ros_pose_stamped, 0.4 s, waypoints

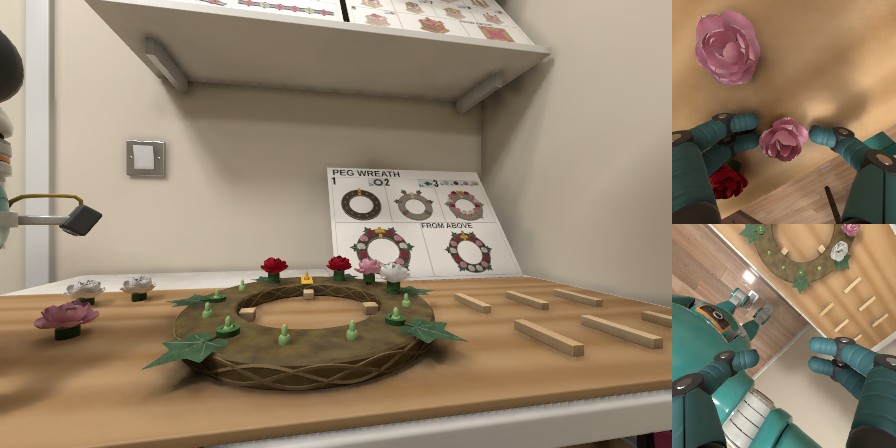R 300 -143 1169, -1 1 -100, 70 -71 -1, 49, tips 0 -33 130, 12 32 131, -12 32 131. L 403 227 868, 0 0 -100, -68 -73 0, 49, tips 0 34 130, 12 -32 131, -12 -32 131. Base. Head -9 0. Camera 184 -15 981, 99 -16 0, -16 -99 0
right_pose: {position: {x: 0.2995, y: -0.1431, z: 1.1686}, orientation: {x: -0.924, y: -0.381, z: 0.003, w: 0.004}}
right_gripper: {position: 0.0485}
right_thumb: {thumb_x: 0.0000, thumb_y: -0.0334, thumb_z: 0.1300}
right_index: {index_x: 0.0115, index_y: 0.0322, index_z: 0.1312}
right_middle: {middle_x: -0.0115, middle_y: 0.0322, middle_z: 0.1314}
left_pose: {position: {x: 0.4026, y: 0.2267, z: 0.8681}, orientation: {x: -0.930, y: 0.367, z: -0.002, w: 0.000}}
left_gripper: {position: 0.0487}
left_thumb: {thumb_x: 0.0000, thumb_y: 0.0335, thumb_z: 0.1299}
left_index: {index_x: 0.0115, index_y: -0.0324, index_z: 0.1308}
left_middle: {middle_x: -0.0115, middle_y: -0.0321, middle_z: 0.1307}
base: {forward: 0.0000, left: 0.0000, turn_left: 0.000}
head: {pan: -0.164, tilt: -0.001}

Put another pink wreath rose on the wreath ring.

right_pose: {position: {x: 0.2997, y: -0.1431, z: 1.1686}, orientation: {x: -0.925, y: -0.381, z: 0.003, w: 0.004}}
right_gripper: {position: 0.0492}
right_thumb: {thumb_x: 0.0000, thumb_y: -0.0336, thumb_z: 0.1298}
right_index: {index_x: 0.0115, index_y: 0.0324, index_z: 0.1312}
right_middle: {middle_x: -0.0115, middle_y: 0.0329, middle_z: 0.1315}
left_pose: {position: {x: 0.4016, y: 0.2269, z: 0.8691}, orientation: {x: -0.930, y: 0.367, z: -0.001, w: -0.001}}
left_gripper: {position: 0.0179}
left_thumb: {thumb_x: 0.0000, thumb_y: 0.0166, thumb_z: 0.1300}
left_index: {index_x: 0.0115, index_y: -0.0143, index_z: 0.1309}
left_middle: {middle_x: -0.0115, middle_y: -0.0145, middle_z: 0.1309}
base: {forward: 0.0000, left: 0.0001, turn_left: 0.000}
